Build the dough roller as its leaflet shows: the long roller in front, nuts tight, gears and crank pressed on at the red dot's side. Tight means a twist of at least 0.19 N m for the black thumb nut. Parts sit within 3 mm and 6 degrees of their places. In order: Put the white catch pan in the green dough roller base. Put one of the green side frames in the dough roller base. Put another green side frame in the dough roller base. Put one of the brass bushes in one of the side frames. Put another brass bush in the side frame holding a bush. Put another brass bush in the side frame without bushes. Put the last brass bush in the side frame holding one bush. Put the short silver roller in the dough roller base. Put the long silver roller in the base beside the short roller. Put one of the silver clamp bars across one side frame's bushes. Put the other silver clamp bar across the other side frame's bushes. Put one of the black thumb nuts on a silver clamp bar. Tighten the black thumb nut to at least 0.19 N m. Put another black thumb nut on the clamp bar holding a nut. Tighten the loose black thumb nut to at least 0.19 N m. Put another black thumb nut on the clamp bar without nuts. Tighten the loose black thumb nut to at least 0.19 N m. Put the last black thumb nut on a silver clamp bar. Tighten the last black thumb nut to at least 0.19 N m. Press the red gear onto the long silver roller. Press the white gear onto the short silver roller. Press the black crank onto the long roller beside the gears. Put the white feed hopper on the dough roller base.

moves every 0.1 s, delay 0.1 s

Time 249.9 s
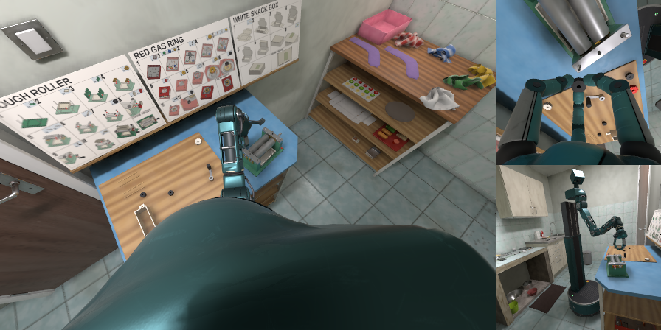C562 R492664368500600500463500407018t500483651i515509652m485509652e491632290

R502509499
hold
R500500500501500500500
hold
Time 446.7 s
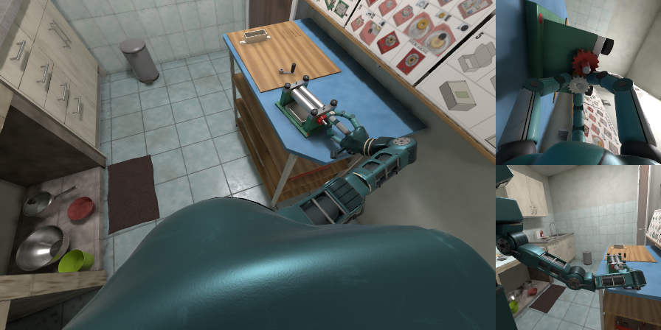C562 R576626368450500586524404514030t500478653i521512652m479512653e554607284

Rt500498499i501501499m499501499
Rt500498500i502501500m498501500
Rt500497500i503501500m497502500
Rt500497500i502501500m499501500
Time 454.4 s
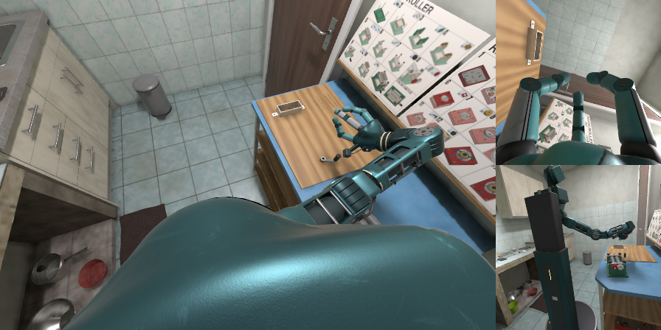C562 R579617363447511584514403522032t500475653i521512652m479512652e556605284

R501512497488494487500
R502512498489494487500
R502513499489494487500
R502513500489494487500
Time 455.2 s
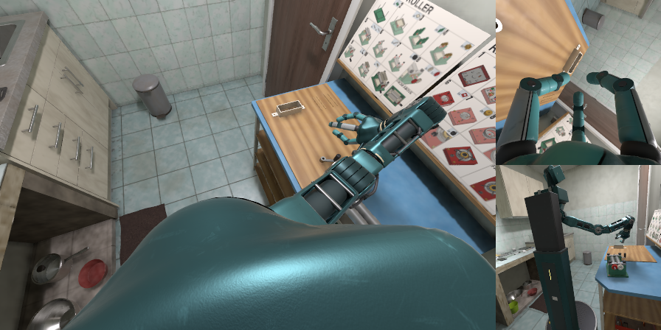C562 R580629361446555564474417550033t500475653i521512652m479512652e556596293

R500512498488495487500
R499512498488495487500
R499511498489495487500
R499512497489495486500
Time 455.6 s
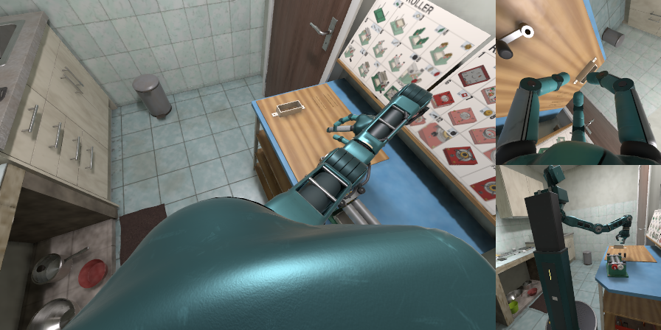C562 R581635360454574549456433559033t500475653i521512652m479512652e552595298

R498512496488495486500
R498512496489496487500
R498511497489496487500
R498512497489495487500
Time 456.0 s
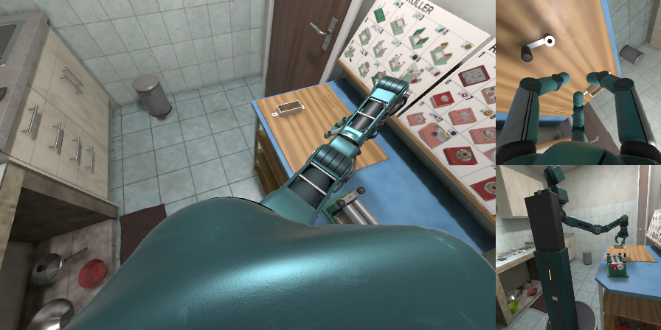C562 R581640357467588534441452565033t500475653i521512652m479512652e547597302

R499512498489495487500
R499513498489495487500
R499513498489495487500
R499513498488494487500
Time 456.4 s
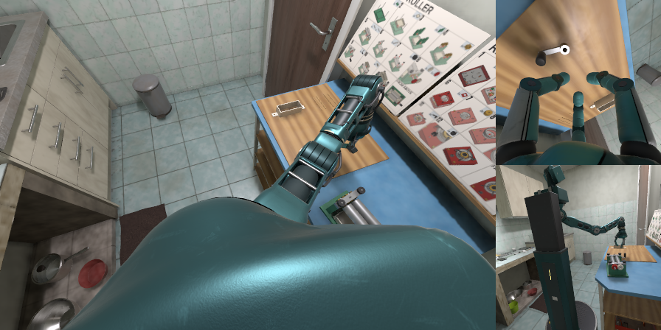C562 R581645356482597518429475566033t500475653i521512652m479512652e541599306

R499513498489494487500
R499511499491496489500
R500509499493497492500
R500504499496498495500
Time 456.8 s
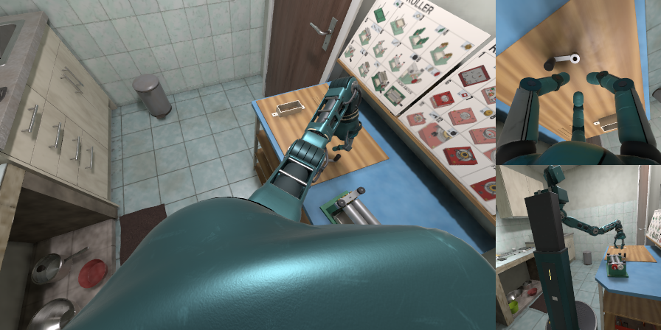C562 R581650355497600502423496563033t500475653i521512652m479512652e534601309

hold
R500500500
hold
hold
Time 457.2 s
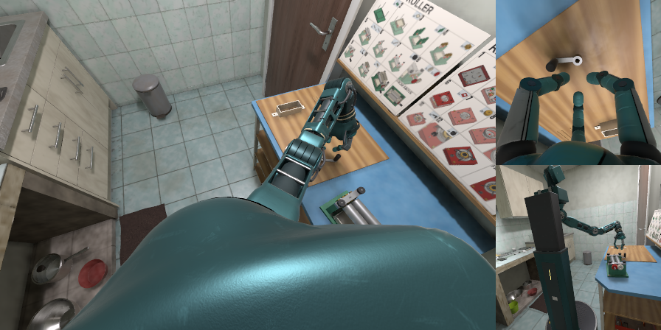C562 R581651355500600500422500562033t500475653i521512652m479512652e533601310

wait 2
R500504497
R500509493
R499517489500501501500
R499523489
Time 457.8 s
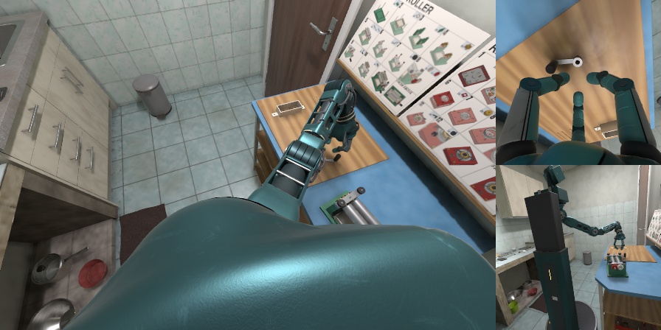C562 R581653353500600500422500562033t500475653i521512652m479512652e533603309

R500527492
R500528497
R500525499
R500520500
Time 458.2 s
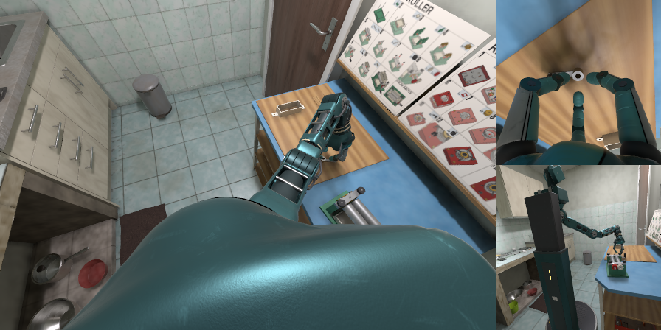C562 R581663350499600500422499563033t500475653i521512652m479512652e532607306

R500514500
R500509500
R500505500
hold
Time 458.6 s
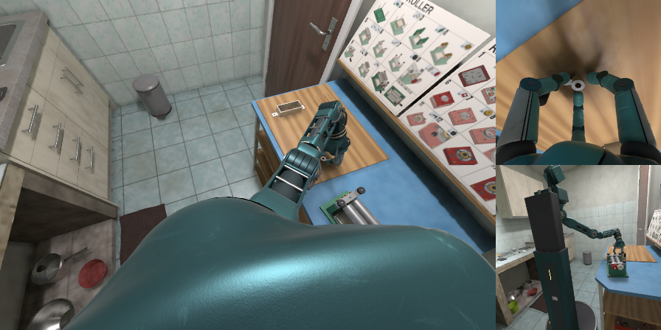C562 R581670350499600500422499563033t500475653i521512652m479512652e532607306

hold
Rt500503500i498499500m502499500
Rt500509500i493496500m507496500
Rt500512500i490494500m511494500
Rt500504499i497498499m503498499
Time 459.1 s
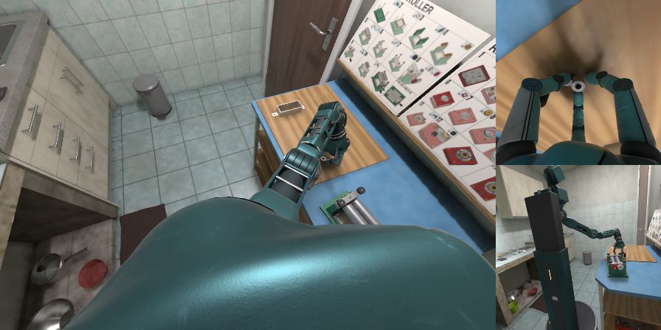C562 R581670350499600500422499563027t500479653i519511653m481511653e532607306

Rt500506497i492495496m508495496
Rt500513493i483490489m517490489
Rt500520489i475485483m525485483
Ri475486483m525486483
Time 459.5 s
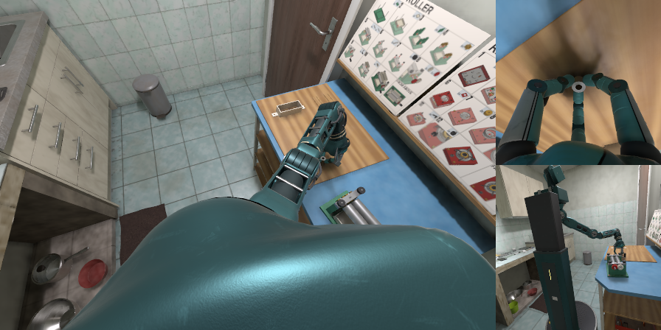C562 R581670350499600500422499563016t500484652i514508652m485508652e532607306

hold
hold
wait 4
R500494500
R500487500
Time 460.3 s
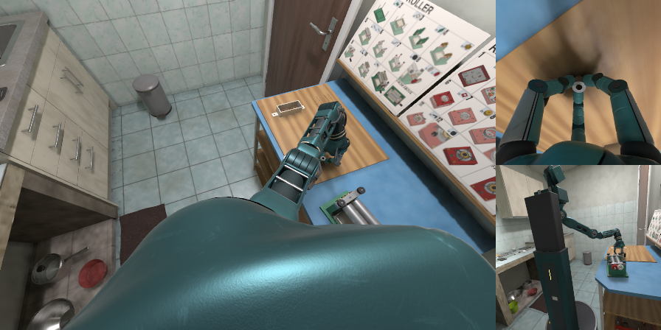C562 R581670350499600500422499563015t500485651i514508652m486508651e532607306

R500478500
R500472500
R501470501500499499500
R501472501
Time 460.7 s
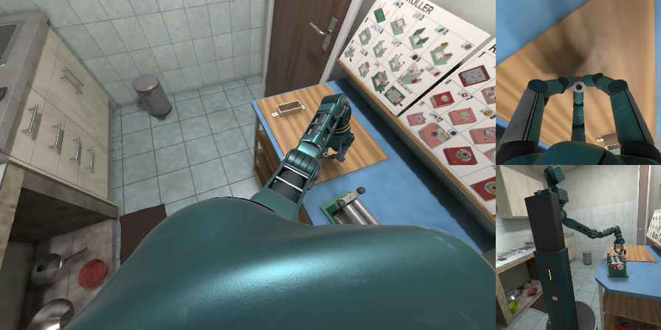C562 R581661350499600500422499563015t500485651i514508652m486508651e532607306

R501474501
R501473501
R501473501499499500500
R502473501
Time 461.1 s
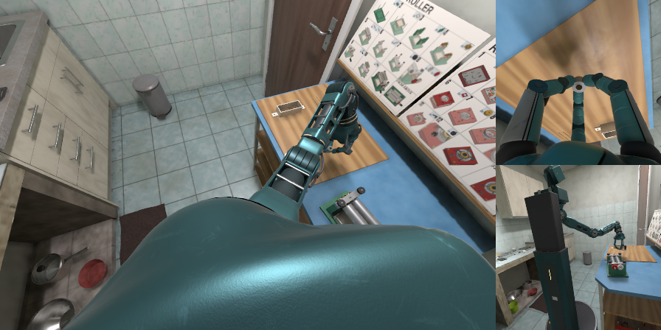C562 R582650351500600500422500562015t500485651i514508652m486508651e533605307

R501473501
R501473501500499500500
R501478501
R501483501i475485483m523487485
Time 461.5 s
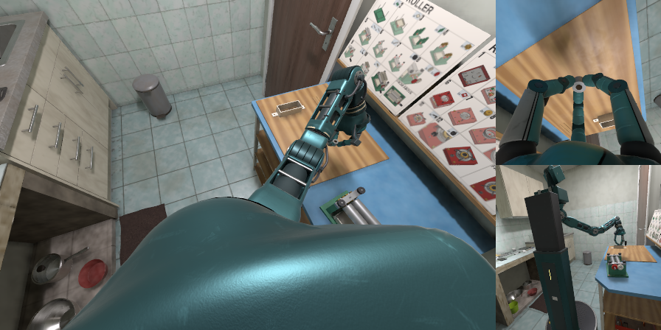C562 R582639351500600500421500561015t500485651i514508652m486508651e534601309

R501490500
hold
hold
hold
R500500500500500499500 B498500500
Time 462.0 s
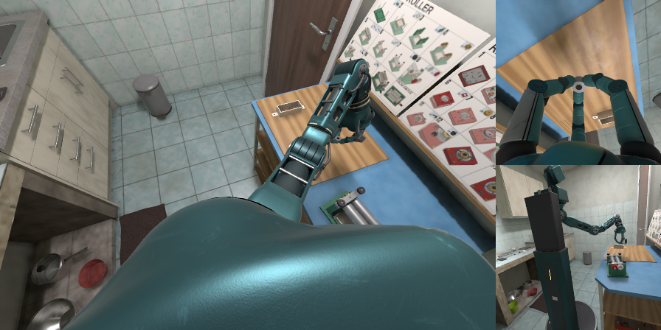C562 R582635351500600500421500561015t500485651i514508652m486508651e535599310

B490500500
B479500499
B467500499
B457500498
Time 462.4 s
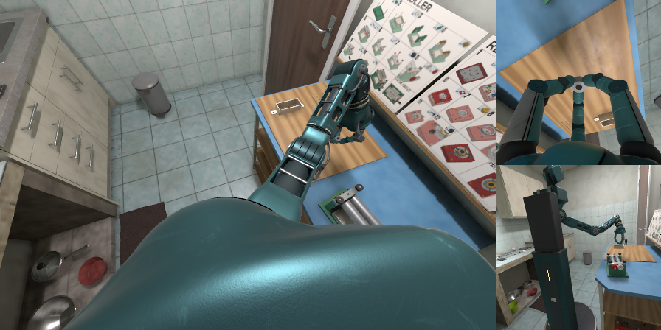C562 R583636351501600499421502561015t500485651i514508652m486508651e534599310

B448500498
B441500497
B435500497
B431500497
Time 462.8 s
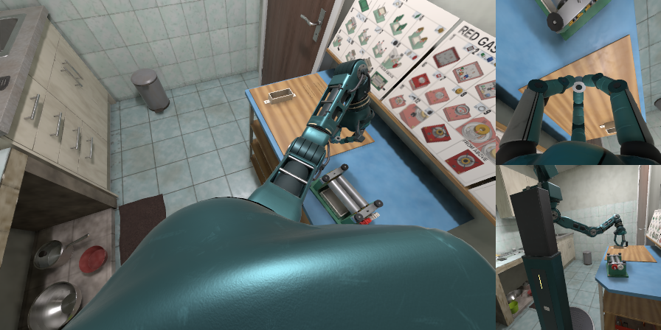C562 R583636351501600499421501561015t500485651i514508652m486508651e533600313

B430500497
B430500497
B432501497
R499500501 B435501497
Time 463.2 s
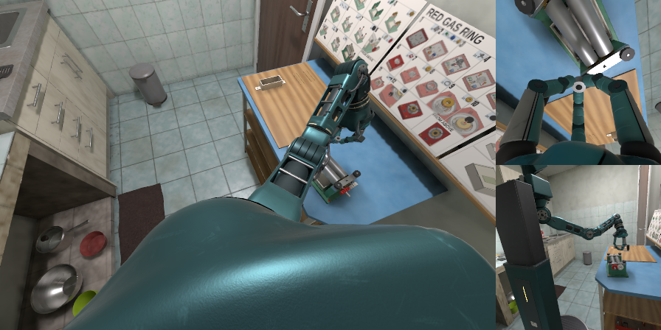C561 R582635352501600500421501561015t500485651i514508652m486508651e533600314

B441500498
B449500500
B458500499
B468500499
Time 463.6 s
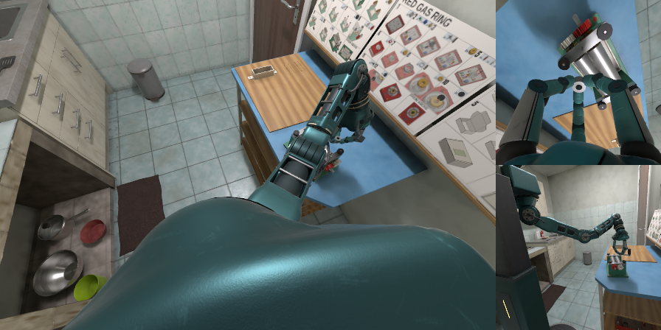C561 R582635352501600500421501561015t500485651i514508652m486508651e533600313

B479500500
B490500500
hold
Ri475485482m524488485
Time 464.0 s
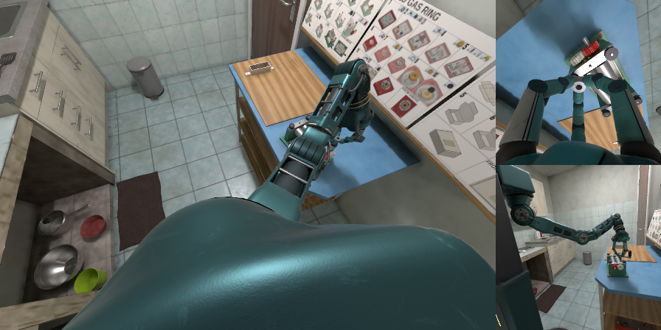C561 R582635352501600500421501561015t500485651i514508652m486508651e534600311

hold
Ri475485482m524488485
Rm524488485
Ri475485483m524488485
